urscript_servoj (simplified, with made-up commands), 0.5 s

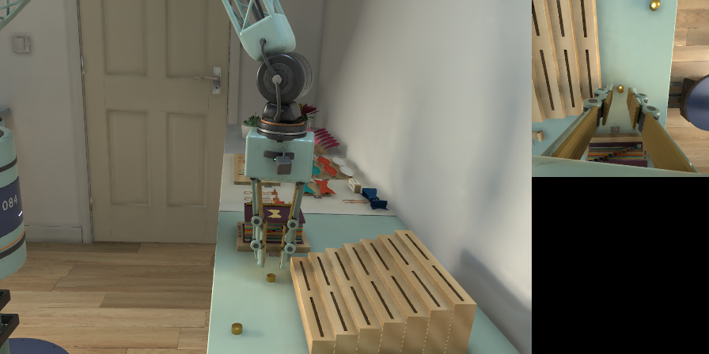R joints 20 48 102 0 30 78, 766 -264 58, 0 0 -100, -99 13 0, 29. Torso joints 149. Base. Camera 701 -1068 466, 5 95 -30, 100 -3 6
servoj([0.3447, 0.8320, 1.7885, 0.0008, 0.5261, 1.3560])
rq_move(212)
set_torso([0.149])
set_base([0.000, 0.000, 0.0000])

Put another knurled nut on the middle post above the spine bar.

servoj([0.3452, 0.8580, 1.7895, 0.0007, 0.4990, 1.3560])
set_base([0.000, 0.000, -0.0001])
